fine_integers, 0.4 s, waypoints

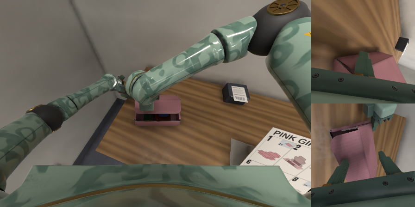R 405 32 1016, 45 0 -90, 90 1 45, 73. L 546 80 864, 16 -72 -68, 1 -69 73, 0. Base. Head 0 57. Camera 111 0 1439, 54 0 -84, 0 -100 0
40450,3243,101633,19555,19738,4632,7294,54571,7957,86414,23229,873,1846,0,0,0,0,16,10000

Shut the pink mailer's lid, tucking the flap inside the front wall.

39713,3168,97154,19091,19236,5314,6368,54476,7984,86316,23224,872,1835,0,6,4,0,37,10001
